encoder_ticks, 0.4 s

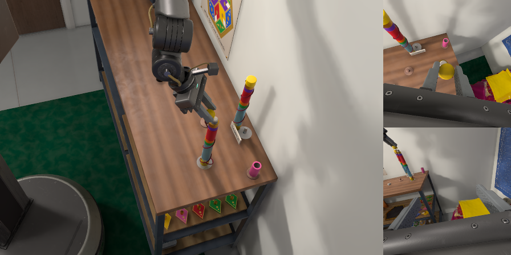R joints -24 56 -42 93 32 33 -140, 334 -366 165, 83 55 -13, 56 -83 3, 110. L joints 90 34 -114 107 -55 -43 -18, 604 241 295, 60 4 -80, 8 -100 0, 29. Torso joints 938. Base. Camera 663 -408 1218, -8 53 -84, 96 28 8
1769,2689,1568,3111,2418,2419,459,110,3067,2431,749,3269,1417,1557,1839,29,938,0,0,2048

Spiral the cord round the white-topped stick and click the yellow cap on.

1769,2689,1568,3112,2418,2419,458,110,3068,2441,752,3238,1443,1574,1793,0,938,0,0,2048
